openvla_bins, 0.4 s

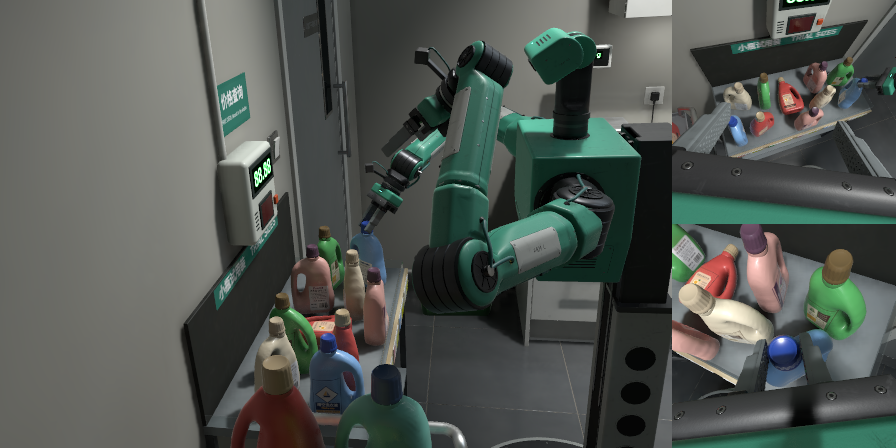R 86 6 1758, -55 83 8, -37 -33 87, 33. L 133 -157 1159, -54 49 69, 61 -34 72, 110. Base. Camera 1716, -7 -92 -38

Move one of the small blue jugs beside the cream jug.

137 141 105 133 195 155 54 128 128 128 128 128 128 255 128 128 128
